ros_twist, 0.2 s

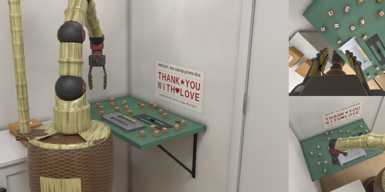R 587 -5 190, -2 0 -100, 6 -100 0, 64. Camera -1448 -416 723, 96 7 -28, 7 -100 1

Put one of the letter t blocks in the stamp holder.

twist: {linear: {x: 0.168, y: 0.009, z: -0.182}, angular: {x: -0.01, y: -0.01, z: 0.06}}
gripper: {position: 0.035}
